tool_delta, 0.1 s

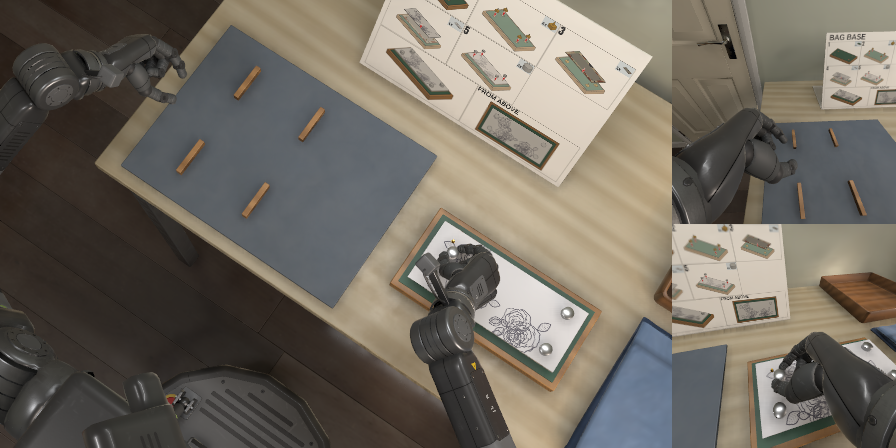R 214 1423 333, -23 82 52, 91 0 41, 7, tips 17 32 125, 16 63 125, 7 44 67, -10 42 60, -22 41 54. L -236 1306 579, 54 82 -19, -33 0 -94, 17, tips 15 -25 125, 15 -69 125, 6 -43 74, -10 -40 66, -21 -39 59. Base. Camera 1498, 1 97 26, 100 -1 0

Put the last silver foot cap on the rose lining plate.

R505505504500500500493t501505499i501495499m500500500r500500500l500500500 L500500500t500500500i500500500m500500499r500501500l500500500 B500500500
